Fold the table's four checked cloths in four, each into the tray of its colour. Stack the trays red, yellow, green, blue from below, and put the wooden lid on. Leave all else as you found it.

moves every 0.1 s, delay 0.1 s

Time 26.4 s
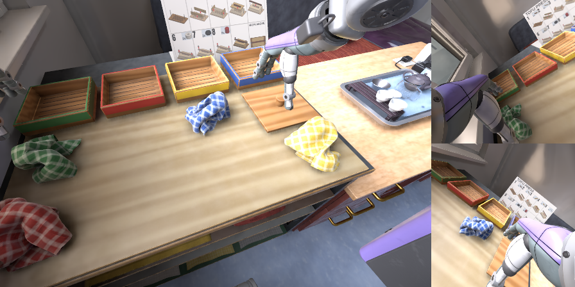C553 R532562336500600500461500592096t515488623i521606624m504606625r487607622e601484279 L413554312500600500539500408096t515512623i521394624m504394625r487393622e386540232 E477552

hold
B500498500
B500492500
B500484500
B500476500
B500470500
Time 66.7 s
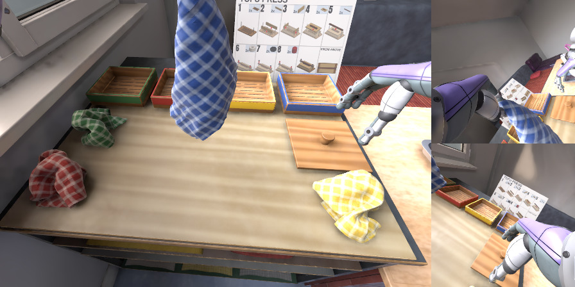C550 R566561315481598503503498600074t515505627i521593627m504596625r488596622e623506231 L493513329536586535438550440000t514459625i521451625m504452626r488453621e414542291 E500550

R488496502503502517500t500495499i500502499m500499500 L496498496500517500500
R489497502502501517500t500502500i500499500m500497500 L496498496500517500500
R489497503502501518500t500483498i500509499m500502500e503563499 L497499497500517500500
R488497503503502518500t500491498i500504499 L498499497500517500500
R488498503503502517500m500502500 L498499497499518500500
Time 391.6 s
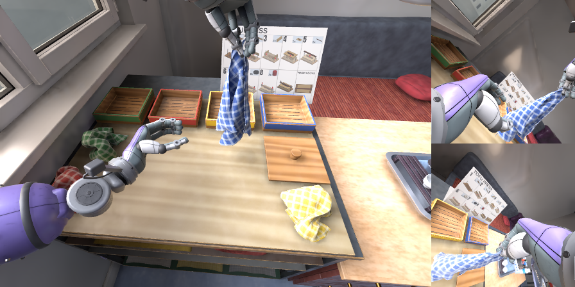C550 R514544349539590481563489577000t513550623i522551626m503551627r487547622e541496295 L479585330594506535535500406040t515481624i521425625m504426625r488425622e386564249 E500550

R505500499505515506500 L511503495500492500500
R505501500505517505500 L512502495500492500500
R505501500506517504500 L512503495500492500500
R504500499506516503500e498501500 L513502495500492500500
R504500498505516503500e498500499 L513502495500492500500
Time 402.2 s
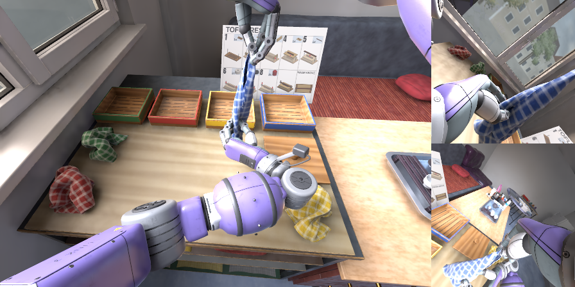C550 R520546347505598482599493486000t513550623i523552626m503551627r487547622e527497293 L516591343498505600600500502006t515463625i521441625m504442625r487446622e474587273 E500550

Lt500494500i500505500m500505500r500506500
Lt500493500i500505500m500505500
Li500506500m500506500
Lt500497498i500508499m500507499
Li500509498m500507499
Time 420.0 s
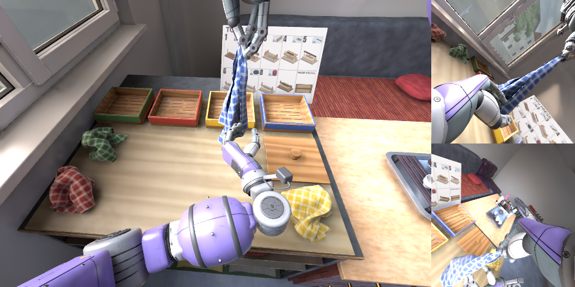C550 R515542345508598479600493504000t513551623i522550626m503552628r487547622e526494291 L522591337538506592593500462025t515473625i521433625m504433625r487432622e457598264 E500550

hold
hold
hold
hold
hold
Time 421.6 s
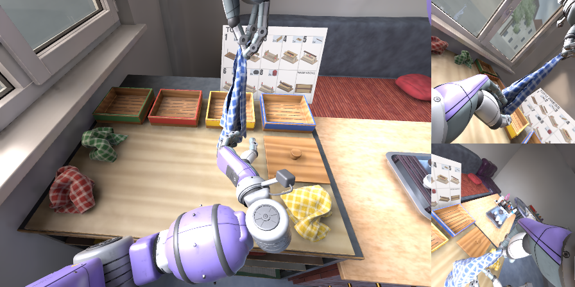C550 R515542345508598479600493504000t513551623i522550626m503552628r487547622e526494291 L518590328540524588591500458025t515473625i521433625m504433625r487432622e454599261 E500550

L488498494
L491498496500500500500
L494499498
hold
hold
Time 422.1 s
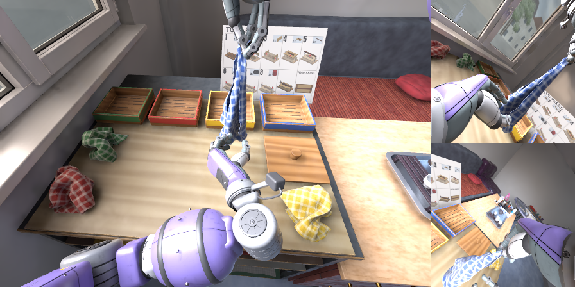C550 R515541345508598479600493504000t513551623i522550626m503552628r487547622e526494291 L514589326540526588591500458025t515473625i521433625m504433625r487432622e449600259 E500550

hold
hold
hold
hold
hold
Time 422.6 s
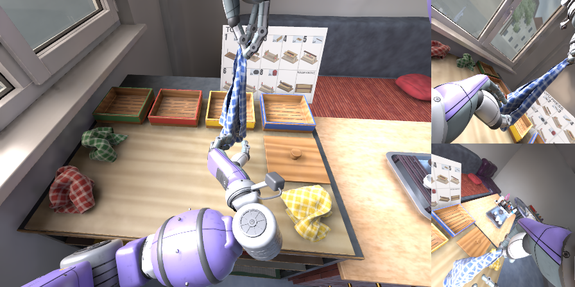C550 R515542345508598479600493504000t513551623i522550626m503552628r487547622e526494291 L514589326540526588591500458025t515473625i521433625m504433625r487432622e449600259 E500550

hold
hold
L493499500501503499500t500501500i500499500m500499500r500499500
L484499501502507499500t500502500i500498500m500498500r500498500
L474499502503512498500e449492499
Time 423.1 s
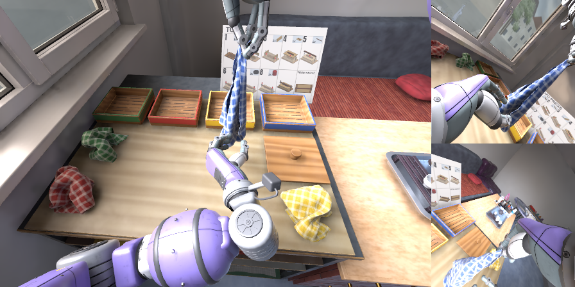C550 R515542345508598479600493504000t513551623i522550626m503552628r487547622e526494291 L512589326543525587590500456026t515474625i521433625m504432625r487432622e447600259 E500550

L468499503504516497500t500502500
L467498504505517496500
L470498504504517496500
L475498505504517497500
L480499505504517497500
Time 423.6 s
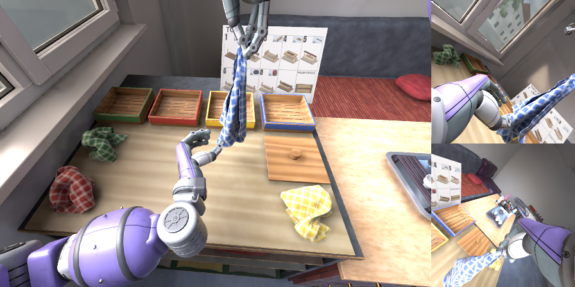C550 R515542345508598479600493504000t513551623i522550626m503552628r487547622e526494291 L498588327567516573574499433030t515476625i521431625m504431625r487430622e417592257 E500550

L485499507504518497500
L489499509503518497500
L492499513502518498500
L493499518501518498500
L494499522501517498500
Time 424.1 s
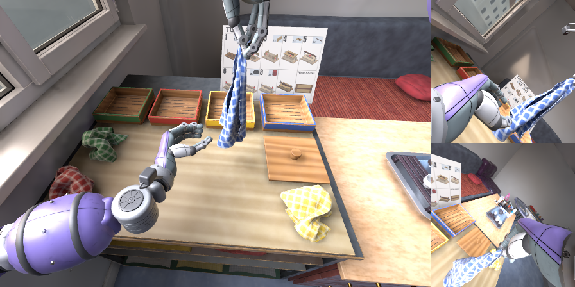C550 R515542345508598479600493504000t513551623i522550626m503552628r487547622e526494291 L492587331587509549549500413030t515476625i521431625m504431625r487430622e398578255 E500550

L495499526501518498500
L496500529501518499500
L497499531501518499500
L499500526500514499500
L499503519499510500500
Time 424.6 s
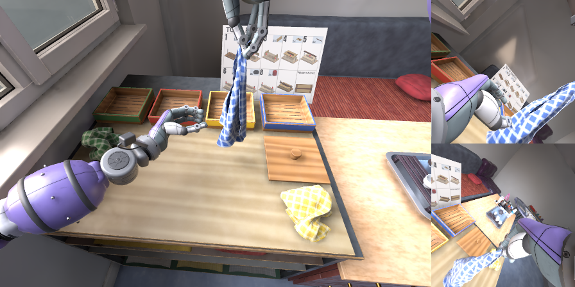C550 R515542345508598479600493504000t513551623i522550626m503552628r487547622e526494290 L491586345598505520520501402030t515476625i521431625m504431625r487430622e397576258 E500550

L499502510500505500500
L499501503500502500500
hold
hold
L504500501t500496500i500503500m500503500r500503500
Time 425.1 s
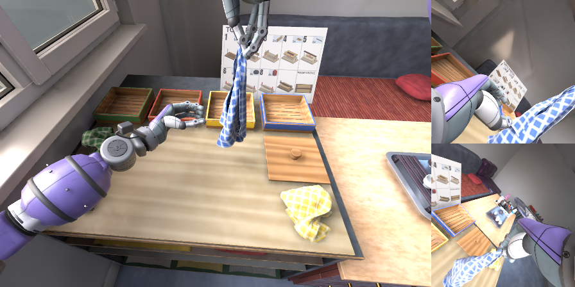C550 R515542345508598479600493504000t513551623i522550626m503552628r487547622e526494291 L490587348599505513513500401030t515476625i521431625m504431625r487430622e404583257 E500550

L507501501500501500500t501495499i500502500m500501500
L511501502500502500500t501487497i500507499m500503499
L513501502500503500500t500497500i500501500m500501500
L515501502500503500500t500492498i500505499m500503499
L515501502500502500500t499506502i500498501m500501501
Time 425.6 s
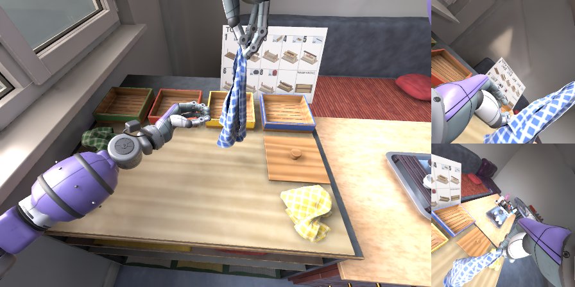C550 R515542345508598479600493504000t513551623i522550626m503552628r487547622e526494291 L495587349599505510510500400018t515467623i521436625m504434625r487433622e406583259 E500550

L515501501t500505501
L514501501500501500500
L514501502i500499500
L514501502
L512501501
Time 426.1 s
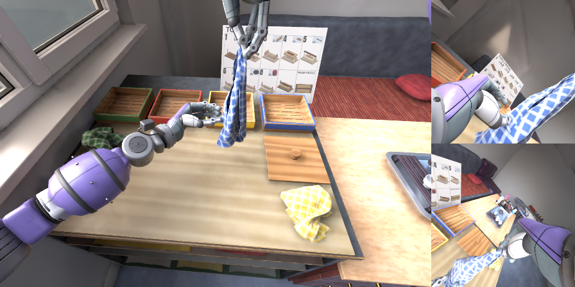C550 R515542345508598479600493504000t513551623i522550626m503552628r487547622e526494291 L502588349600505508508500400022t515472624i521434626m504434626r487433622e410584263 E500550

L508500500
L504500500
hold
hold
hold
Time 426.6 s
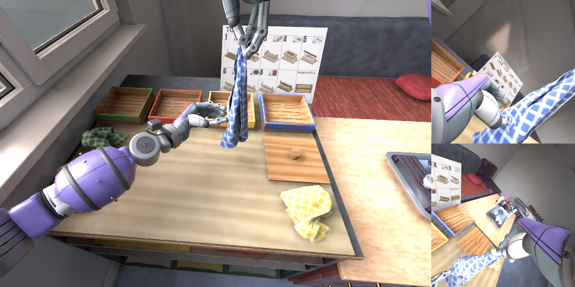C550 R515542345508598479600493504000t513551623i522550626m503552628r487547622e526494291 L506588349600505508508500400023t515472624i521434626m504434626r487433622e411582266 E500550

hold
hold
hold
hold
hold
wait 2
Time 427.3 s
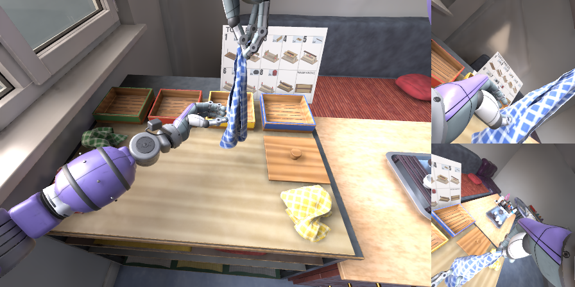C550 R515542345508598479600493504000t513551623i522550626m503552628r487547622e526494291 L506588349600505508508500400023t515472624i521434626m504434626r487433622e411582266 E500550

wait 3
Lt500496500i500505500m500505500r500504500
Lt500495500i500506500m500506500r500505500
Lt500495500i500506500m500506500r500506500
Lt500495500i500506500m500506500r500506500
Lt500496500i500506500m500506500r500506500
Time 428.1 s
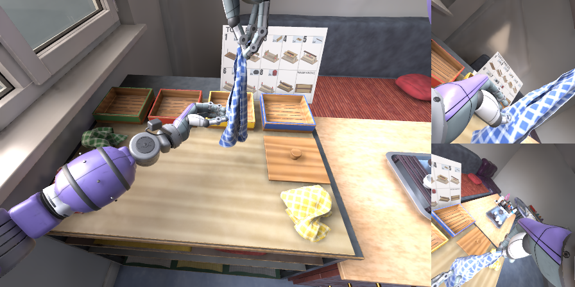C550 R515542345508598479600493504000t513551623i522550626m503552628r487547622e526494291 L506588349600505508508500400013t515468624i521440626m504440626r487438622e411582266 E500550

Lt500496500i500506500m500506500r500506500
Lt500495500i500507500m500506500r500506500
Lt500495500i500507499m500506499r500506500
Lt500495500i500507498m500506499r500506500
Lt500495500m500505500r500506500
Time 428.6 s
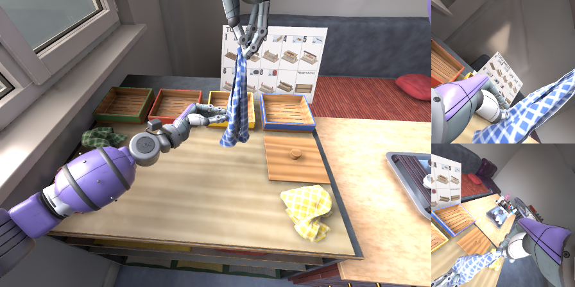C550 R515542345508598479600493504000t513551623i522550626m503552628r487547622e526494291 L506588349600505508508500400000t515462625i521447626m504448626r487446622e411582266 E500550

Lt500493500m500503500
Lt500493500
Lt500492499i499501500m500502499
Lt502477491i498512495m501507496
Lt505462481i497522490m501511494
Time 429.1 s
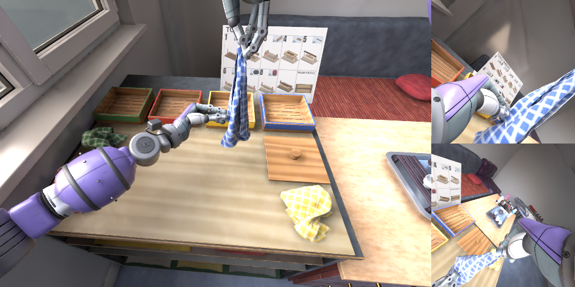C550 R515542345508598479600493504000t513551623i522550626m503552628r487547622e526494291 L506588349600505508508500400000t515459626i522449626m504452626r487453622e411582266 E500550

Lt507455473i497528485m502513492
Lm501513492
hold
Lt507460475
hold
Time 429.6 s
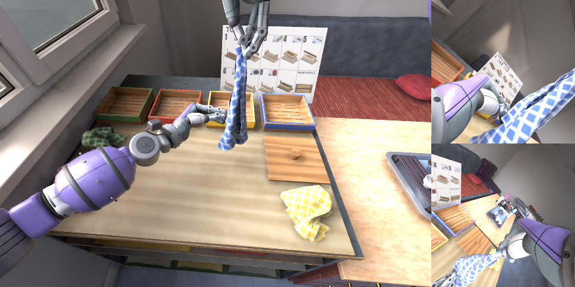C550 R515542345508598479600493504000t513551623i522550626m503552628r487547622e526494291 L506588349600505508508500400000t514452624i522450626m504453625r487453622e411582266 E500550

hold
hold
hold
hold
hold
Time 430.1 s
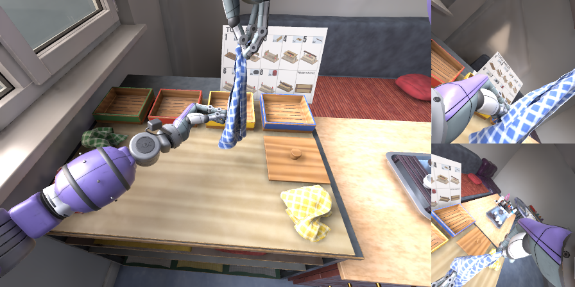C550 R515542345508598479600493504000t513551623i522550626m503552628r487547622e526494291 L506588349600505508508500400000t514452624i522450626m504453625r487453622e411582266 E500550

hold
hold
hold
hold
hold
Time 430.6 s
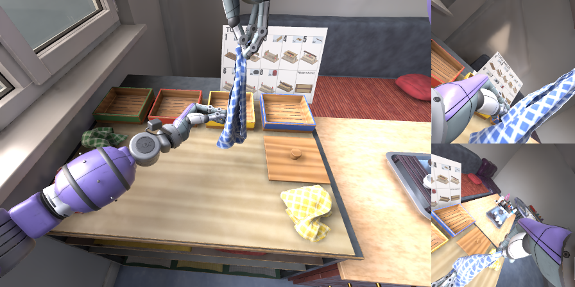C550 R515542345508598479600493504000t513551623i522550626m503552628r487547622e526494291 L506588349600505508508500400000t514452624i522450626m504453625r487453622e411582266 E500550

L494499499500498500500t507464478i497524487m501510493r500499500
L488498498500496500500t504484491i498508496m500497499r500492500
L481497496500494500500t502510500i500491500m500488501r499484500
L479496495500493500500t501518500i500489499m499480500r499482501
L482496494500492500500t500522502i500486500m500481502r501489500
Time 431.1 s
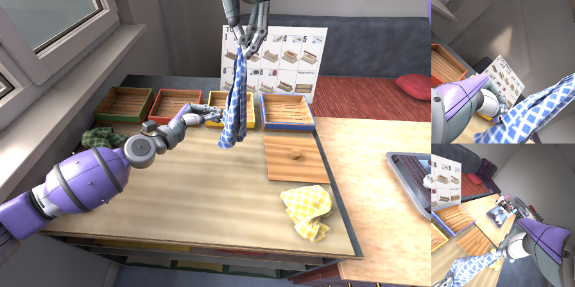C550 R515542345508598479600493504000t513551623i522550626m503552628r487547622e526494291 L503587349599505511511500401000t514452623i521447626m504451625r487449622e406579266 E500550

L489495493501490500500t500516501i500489500m500489500r501492499
L496495492500487500500r501496499
L500496491500485500500
L501496490500484500500t500501500
L501496490500483500500
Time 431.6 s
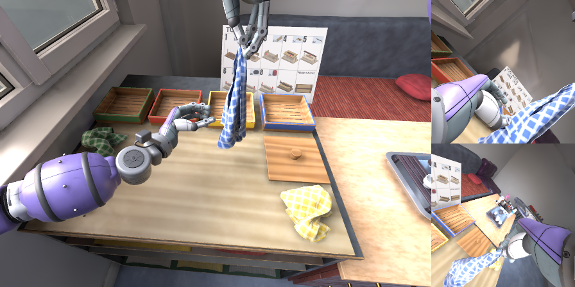C550 R515542345508598479600493504000t513551623i522550626m503552628r487547622e526494291 L496585346594505533533500406027t515474624i521432625m504432625r488432621e399571266 E500550

L502495490500482500500e510509503
L502495490500483500500e513512504
L502494490500483500500e515514503
L502494488500483499500
L502493488500483499500
